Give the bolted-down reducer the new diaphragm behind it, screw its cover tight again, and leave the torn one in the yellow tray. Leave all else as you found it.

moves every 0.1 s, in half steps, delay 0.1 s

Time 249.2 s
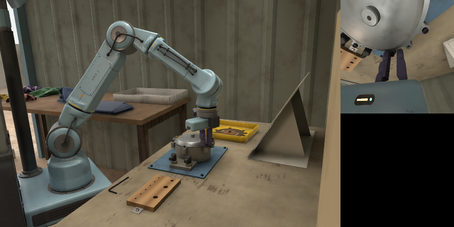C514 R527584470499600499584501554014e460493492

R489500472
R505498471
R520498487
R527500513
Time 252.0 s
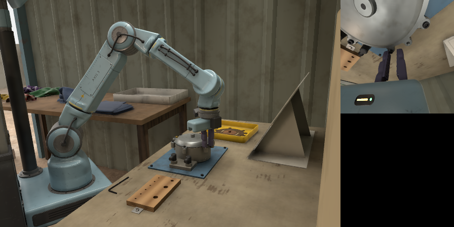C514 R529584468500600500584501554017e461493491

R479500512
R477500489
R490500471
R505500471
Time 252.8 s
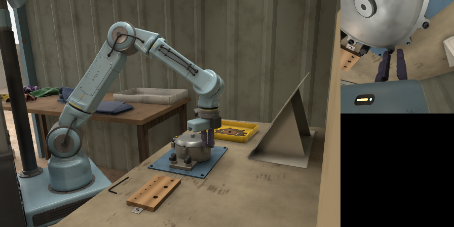C514 R528584469499600499584501554017e461493491

R480500513
R477500489
R488500470
R505500471
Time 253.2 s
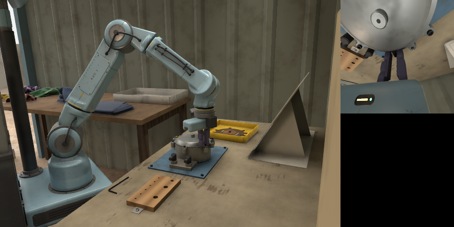C514 R525584469500600500583500555012e459491491

R520500485
R525500512
R513500533
R493500532
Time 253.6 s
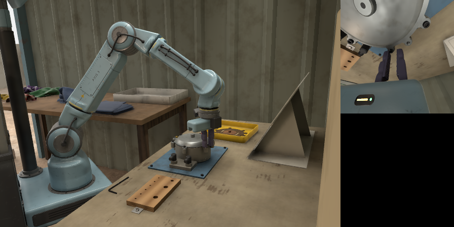C514 R528585469499600499584501554017e461493491

R480500513
R477500489
R488500470
R505500471
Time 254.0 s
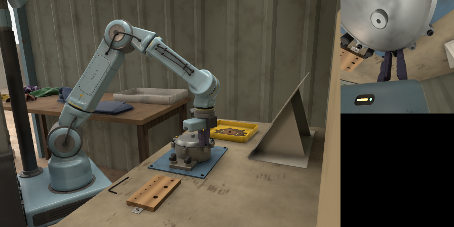C514 R525584469500600500583500555012e459491491

R520500485
R526500510
R513500533
R495500533
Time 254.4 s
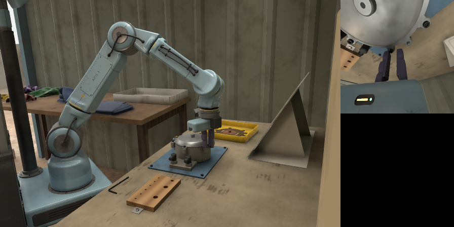C514 R528585469499600499584501554017e461493491

R488494516
R489492499
R495492491
hold
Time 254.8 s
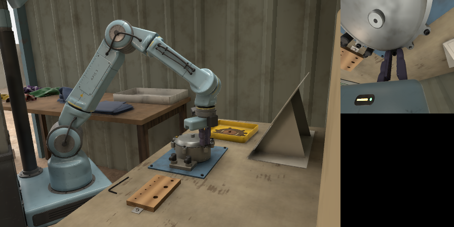C514 R526583470500600500584501555012e459492492

hold
hold
R493478496502504501510
R480460490505508503500
R449468473514520507500
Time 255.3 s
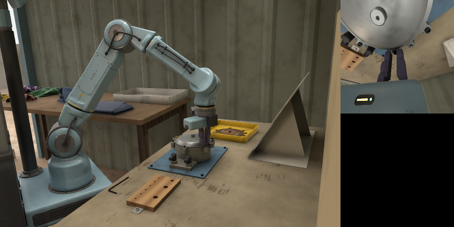C514 R525580469499600501585500553012e456490490

R420490459523532511500
R406504450527538513500
R401512447530542512500
R402516445533542510500
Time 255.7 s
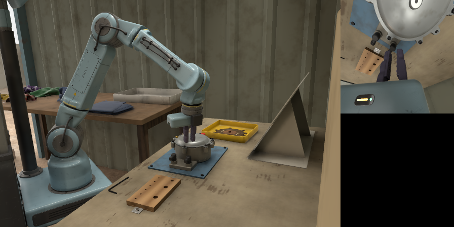C514 R510578461494599516594500535016e450486484

R403518448532542507500
R403520448533542505500
R406518447533540501500
R406518445532540498500
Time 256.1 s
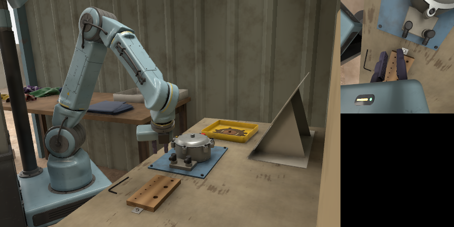C514 R488582450499591541600500502022e444483473

R408518446530540497500e499508444
R408518446531540495500
R409516445531540491500
R413518446529540490500
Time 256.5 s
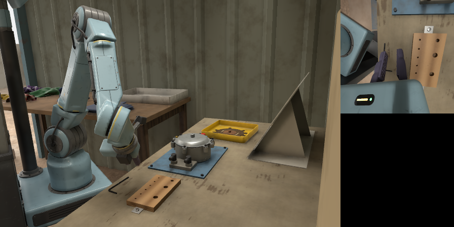C514 R468586439518578559596500471022e442484460

R424520454525534490500
R454528471514520494500
R478536485506508496500
R495526497
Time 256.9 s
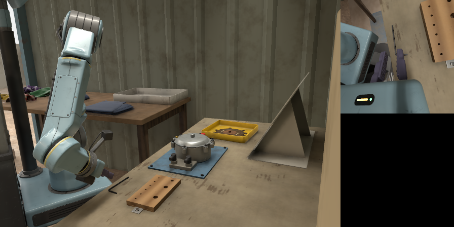C514 R452591429540565565586500448022e442492439

hold
hold
hold
R510514516
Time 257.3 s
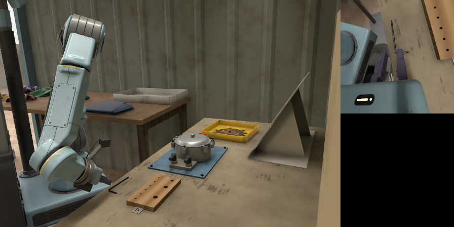C514 R452594429540564566585500448022e443492438

R518530531
R517532528
R509526518499502502478
R499516511
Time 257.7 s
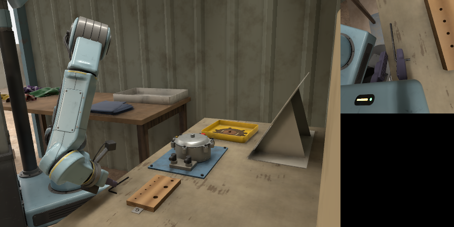C514 R455599434540564565585500448022e448495438

R494506508500500500500
R496502503
hold
hold
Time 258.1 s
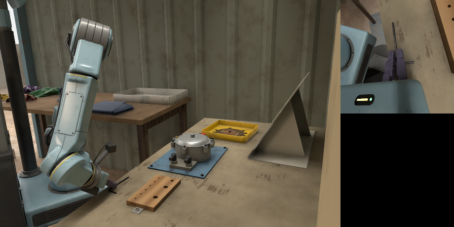C514 R454600435540564565585500448004e448495437

hold
hold
R503476499497500501500
R508452497493498505500
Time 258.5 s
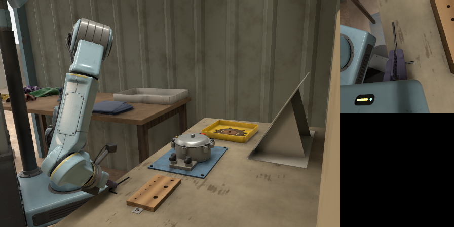C514 R454600435540564565585500448003e448495437

R518444491480496519500e454444580
R532448484470494530500e452446594
R538456481463494535500
R540470477457494537500
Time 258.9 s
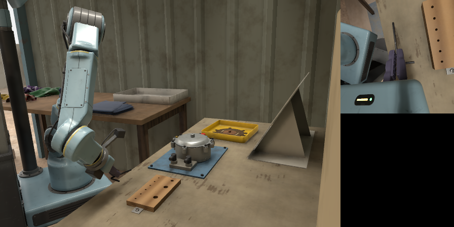C514 R457589433529577557586505450003e439485453

R541478475457494539500
R544478475455492542500
R550474471451492545500
R552472470446492547500
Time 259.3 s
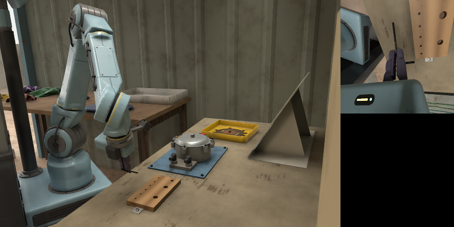C514 R466583428499596529586515452003e440482469

R553472468444492551500
R553470468443492552500
R541488475456494541500
R523518489475496523500
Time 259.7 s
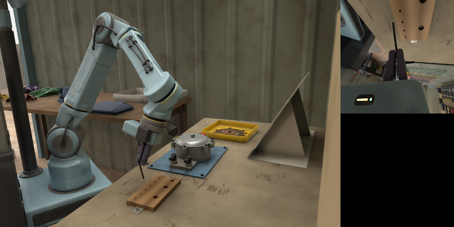C514 R478576420462592488582527449003e455489483

R505526494491498509500
R499514497
R498504499
hold
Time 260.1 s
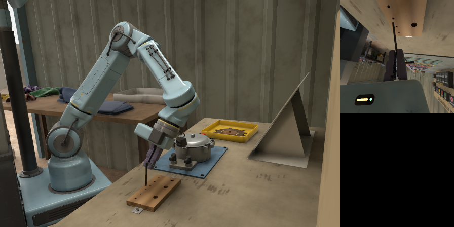C514 R481580419453585477580530448003e464495487

hold
R501502503
R503506504501500503500
R504508506
R504508506501500503500
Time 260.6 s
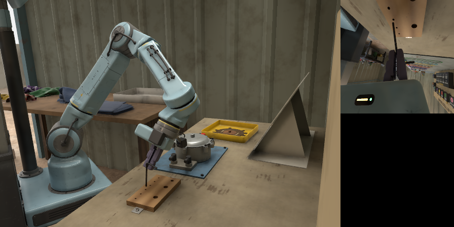C514 R481580419452585477580531448003e465495487

R502508505501500503500
R498508499
R495508497
R495506496
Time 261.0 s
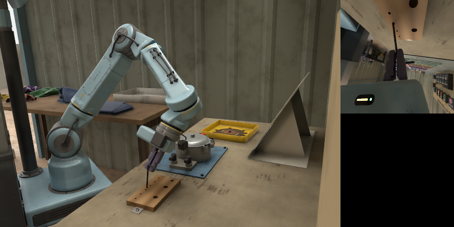C514 R482582420451584478579532448003e466496488

hold
R499502497
R500504496
R501504494
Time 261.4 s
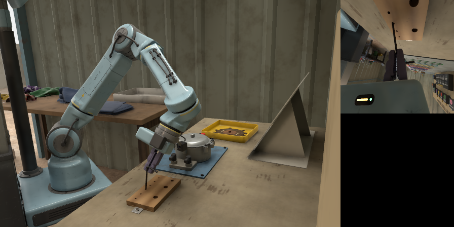C514 R481583419451584478579532448003e466497487

hold
R499502502494498499500
R497500505488498497500
R498500508485500495500
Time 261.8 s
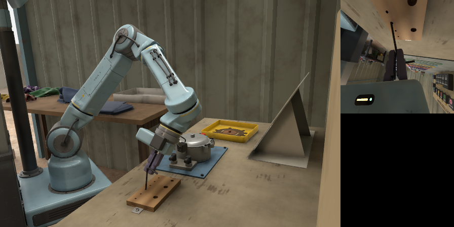C514 R481583419451584475580531448003e466497489

R497502510486500493500
R497502510486500493500
R497502510487500494500
R497504510487500496500
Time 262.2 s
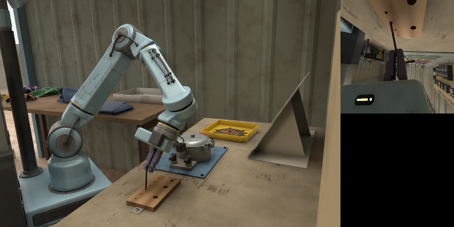C514 R481582420455582466581522445003e465496494

R497504512487502494500
R497504512487502494500
R497506510487500494500
R497508510487500494500
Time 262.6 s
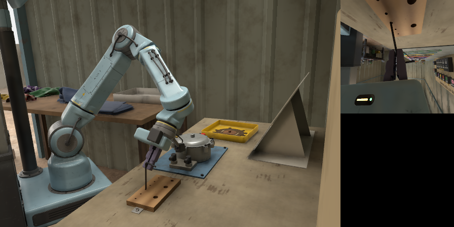C514 R480582422457579456581512443003e463497502

R497508512487500494500
R501500498502500501500
hold
hold
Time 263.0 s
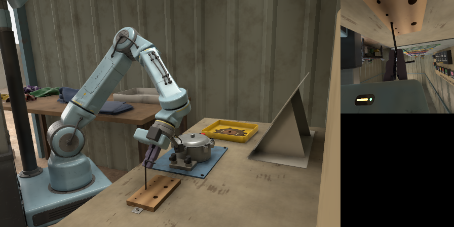C514 R480582424458577452582508443003e463498504

hold
hold
hold
R504496495508500502500
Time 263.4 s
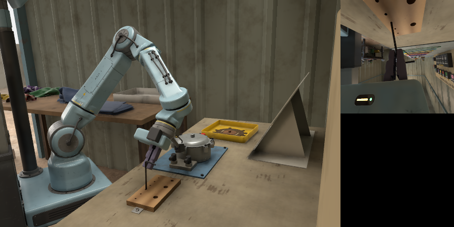C514 R480582423458578454581510443003e463497503

R510490489515500505500
R514490480523500507500
R518496477530500508500
R518498477530500508500
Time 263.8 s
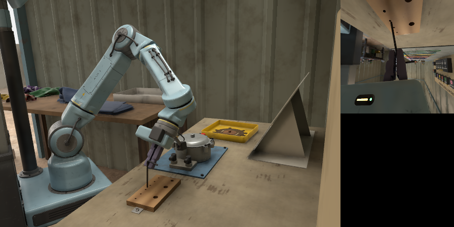C514 R483580420455582465581521445003e465496493

R515498483525500508500
R509500491515500505500
hold
R500500500
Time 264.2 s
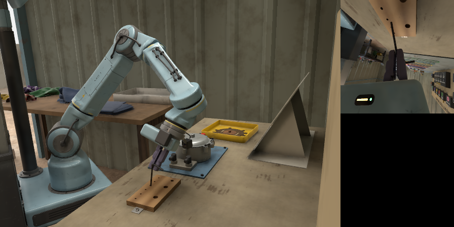C514 R485580417451584478579533449003e468498486

hold
hold
R496502503498500499500
R493504505496500498500
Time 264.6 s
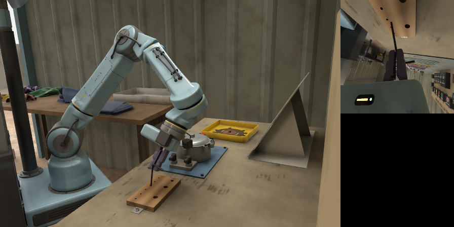C514 R485580417451584477580532449003e468498486

R492502507495500497500
R494502508495500497500
R492504507496500500500
R493504505496500500500
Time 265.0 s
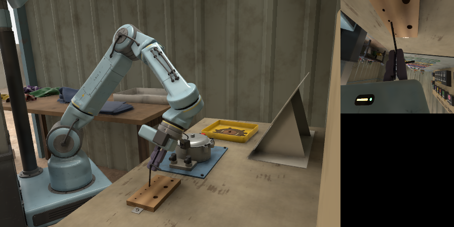C514 R483581418452584475580529448003e466497488

R493504505495500497500
R493504505
R494504504498500499500
R494506499
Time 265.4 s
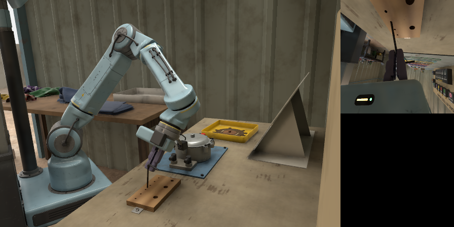C514 R482582419453584472580527447003e465496490

R493506496
R497504496
R501502498
R502502496
